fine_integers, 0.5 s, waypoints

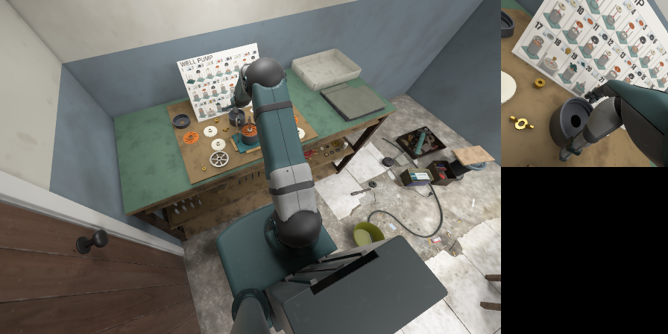R 722 -98 65, 0 0 -100, 99 -17 0, 96, tips 15 -13 123, 21 106 124, 4 107 125. Base. Head -24 60. Camera 1 145 797, 46 -21 -86, -41 -91 0
72222,-9752,6519,23994,20259,12,9600,1528,-1257,12291,2095,10612,12406,388,10657,12534,0,0,0,-4254,10419

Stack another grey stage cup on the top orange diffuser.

72230,-9745,5782,23987,20260,31,9600,1528,-757,12391,2095,10112,12506,388,10157,12534,7,0,0,-4247,10266
